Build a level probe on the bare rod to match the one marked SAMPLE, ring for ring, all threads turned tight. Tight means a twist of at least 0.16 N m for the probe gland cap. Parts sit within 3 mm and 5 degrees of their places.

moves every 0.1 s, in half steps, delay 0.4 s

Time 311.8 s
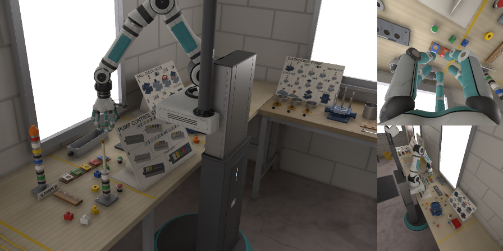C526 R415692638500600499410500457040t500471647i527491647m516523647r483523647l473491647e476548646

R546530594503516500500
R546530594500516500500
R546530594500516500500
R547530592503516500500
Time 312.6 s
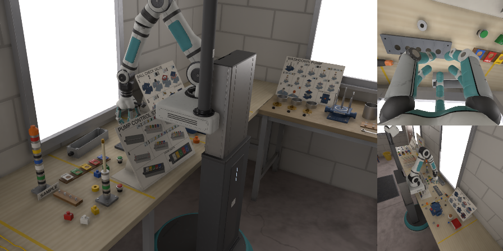C526 R433706679500600499402500481040t500472647i527491647m516523647r483523647l473491647e474551667

R549530591501516498500
R547530592501516498500
R546530594503516500500
R547530592502516501500
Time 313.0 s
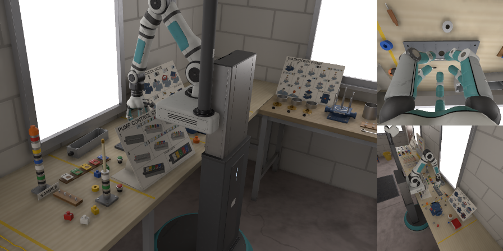C526 R443713699499600499400499494040t500472647i527491647m516523647r483523647l473491647e475556681

R547530590502516501500
R543528582501512498500
R534522567501506498500
R523514543
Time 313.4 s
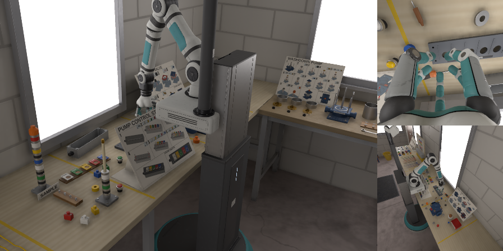C526 R453720719500600499400500506040t500472647i527491647m516523647r483523647l473491647e479563696

R511504516
hold
hold
hold
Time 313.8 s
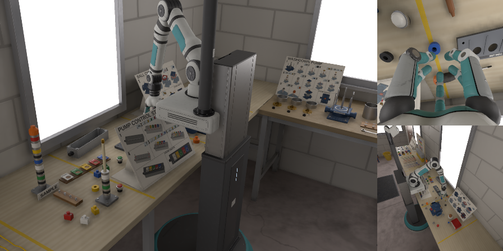C526 R461726736500600499401500513040t500472647i527491647m516523647r483523647l473491647e483568706

hold
hold
R500498497
hold
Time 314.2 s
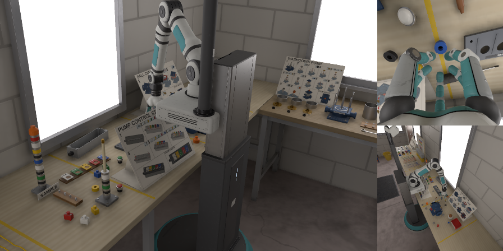C526 R462726737500600499401500513040t500472647i527491647m516523647r483523647l473491647e483569706

R501500498
hold
R504500498
R514506488
R524516478
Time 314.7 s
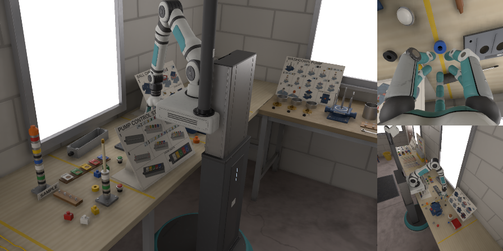C526 R462726736500600499401500513040t500472647i527491647m516523647r483523647l473491647e483569706

R524530478
R518540483
R509540492
R504532498502500501500t500502500i498500500m499498500r501499500l502501500
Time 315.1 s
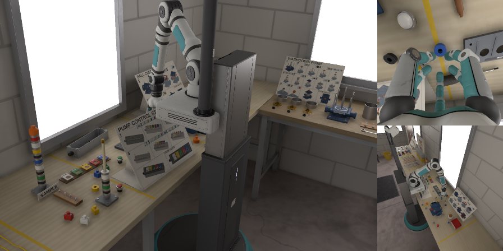C526 R464728734500600499401500513040t500472647i527491647m516523647r483523647l473491647e483569707

R503520500t500505500i495501500m497496500r503496500l505502500
R501510498t500505500m497495500
Rt500505500i495502500m497496500r503496500l505502500
Rt500505500i495502500m497496500r503496500l505502500
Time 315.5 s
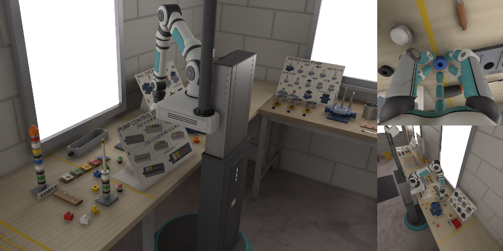C526 R467736732500600500401500513040t500472647i527491647m516523647r483523647l473491647e481575711

Rt500505500i495502500m497496500r503496500l505502500
Rt500505500i500501500m497496500r502498500l501500500
R504502498t500505497i492503496m495493496r506493496l508503496
R502482497t500511493i484506490m490486490r511486490l516505490
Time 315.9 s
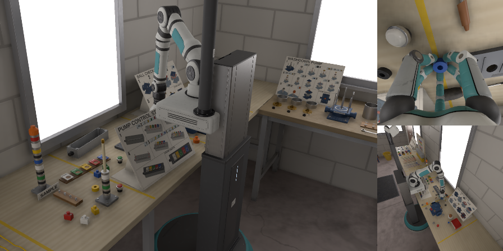C526 R466737732500600500401500513029t500478647i522493647m513518647r486518647l478493647e481576711

R501456493t500515490i477507486m486480485r515480485l523507486
R492430474500494500500m486482486r514482486
R486416453500488500500t500514492l521506488
R479414438501484498500i479507488
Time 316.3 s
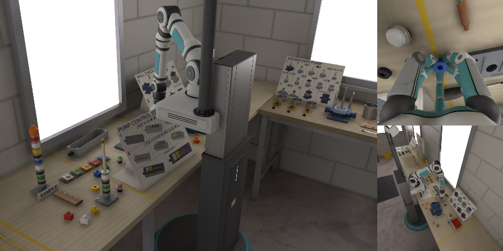C526 R467736732500600500401500513025t500480646i520493646m512516647r487517647l480494646e481575710

R476418430501482498500r513483487
R475420425498480499500
R474424422497480500500
R473428421497482500500
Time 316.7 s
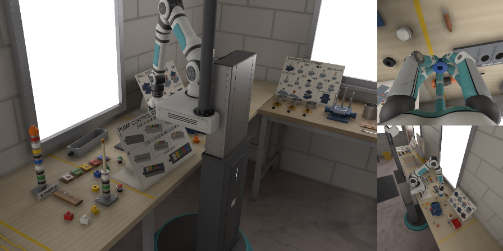C526 R464719723500600501400500505024t500480646i520493646m512516646r488516646l480494646e484560697

R471430420498482499500
R471434417500480500500
R471438414499480502500
R470442411497480500500
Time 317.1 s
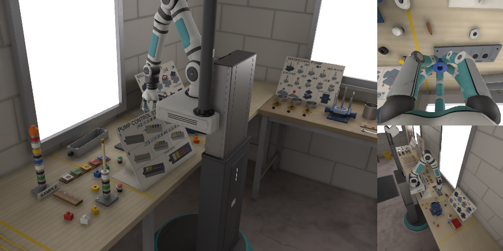C526 R457703707500600500400500491024t500480646i520493646m512516646r487516646l480494646e489547678

R469444410497480500500
R468450407497482500500
R470454405497482500500
R468456404497480500500r514484488l521505488
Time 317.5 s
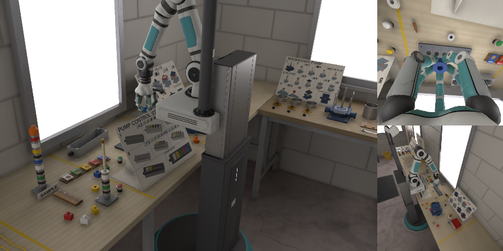C526 R451689688501600501403501476024t500480646i520493646m512516646r487516646l480494646e498540662

R466458403497480500500
R469460403497482500500
R470460401497482500500
R472462400497480500500
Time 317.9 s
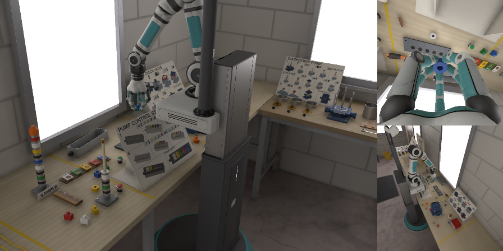C526 R444679667501600501407501462024t500480646i520493646m512516646r487516646l480494646e506537652

R473464398497480500500
R476466398497480500500
R477468396497480500500
R480472396497482500500
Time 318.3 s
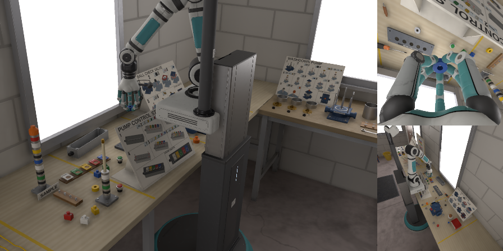C526 R437671646501600501414501450024t500480646i520493646m512516646r487516646l480494646e510537648

R481474394497482500500
R485476392497480500500
R486480391498480499500
R486482391498482499500
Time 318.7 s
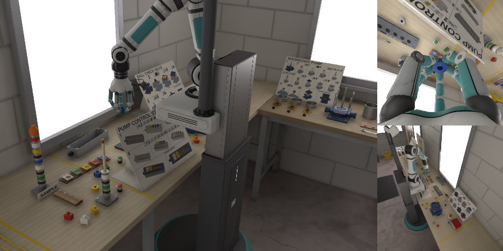C526 R432664623500600501422501438024t500480646i520493646m512516646r487516646l480494646e508537645

R488484392497482500500
R489486393497480500500
R489486393499480502500
R489488393499482502500
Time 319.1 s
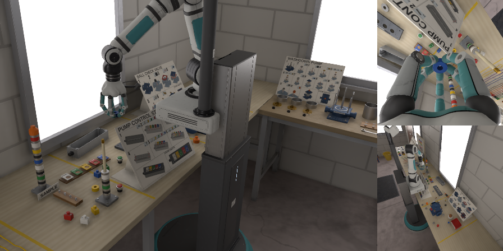C526 R429659599501600501432501427024t500480646i520493646m512516646r487516646l480494646e502538639

R491488397497482500500
R495490412498488499500
R496494434
R497496465
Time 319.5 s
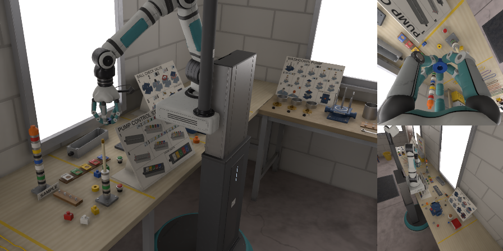C526 R426657575500600501443501418024t500480646i520493646m512516646r487516646l480494646e496542629

hold
hold
hold
hold
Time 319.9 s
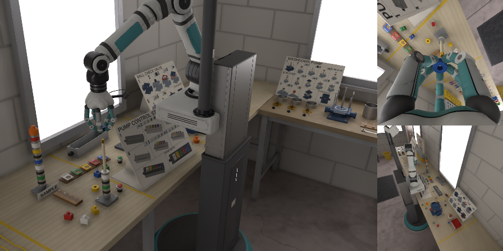C526 R425656560501600501447501415024t500480646i520493646m512516646r487516646l480494646e492546622

Rm486483487r515485488l521504488
hold
R502500504
hold
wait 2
